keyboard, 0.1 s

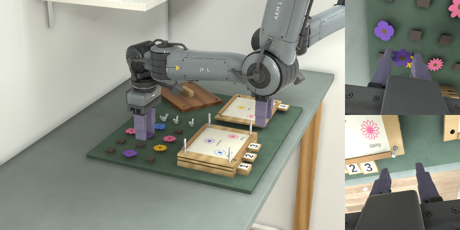R 239 641 1395, 0 100 0, 42 1 91, 44. L -78 665 1365, -1 100 0, 44 0 90, 35. Base. Camera 737, 0 41 91, 100 1 0

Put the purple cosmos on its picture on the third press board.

R> d9 w20 L> d23 r5 s1 q1 x2
